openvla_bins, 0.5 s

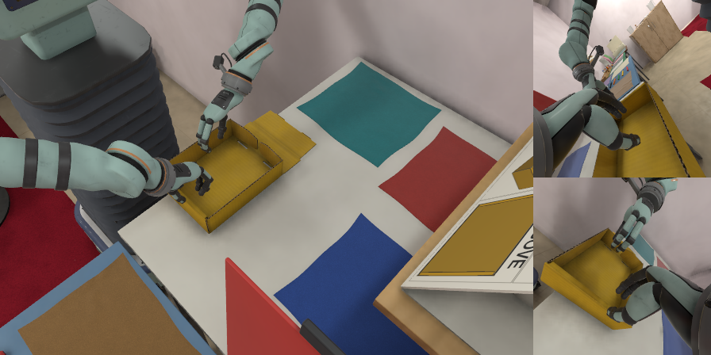R -151 32 839, 0 58 82, 78 -51 36, 25, tips 13 21 104, 18 59 106, 3 58 105. L -114 -80 905, -13 75 65, 50 -51 70, 42, tips 13 -12 105, 18 -67 105, 3 -67 106. Base. Camera 780, -1 -58 -81

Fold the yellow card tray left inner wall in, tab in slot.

140 117 137 129 140 141 81 128 128 128 128 128 128 128 128 128 153 96 149 114 103 103 132 128 128 128 128 128 128 128 128 128 128 128 128
